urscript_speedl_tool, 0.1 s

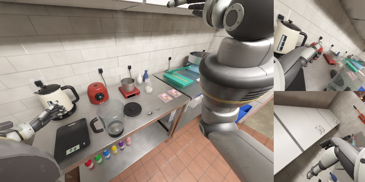R 126 -56 352, -61 -1 79, 77 -24 59, 81, tips 13 -10 103, 18 89 104, 3 90 105, -11 90 102, -24 88 86. L -339 341 288, 86 27 43, 45 0 -89, 0, tips 54 -81 67, 19 -67 88, 4 -71 93, -12 -66 89, -27 -57 76. Camera 554, 0 59 81, 100 0 0

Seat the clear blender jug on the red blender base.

speedl(in_tool([0.000, 0.000, 0.000, 0.00, 0.00, 0.00]), a=5) # right
rq_move(0) # right
set_thumb([0.000, 0.000, 0.000]) # right
set_index([0.000, 0.000, 0.000]) # right
set_middle([0.000, 0.000, 0.000]) # right
set_ring([0.000, 0.000, 0.000]) # right
set_little([0.000, 0.000, 0.000]) # right
speedl(in_tool([-0.021, 0.068, 0.061, 0.28, 0.35, 0.04]), a=5) # left
rq_move(255) # left
set_thumb([0.000, 0.000, 0.000]) # left
set_index([0.000, 0.000, 0.000]) # left
set_middle([0.000, 0.000, 0.000]) # left
set_ring([0.000, 0.000, 0.000]) # left
set_little([0.000, 0.000, 0.000]) # left
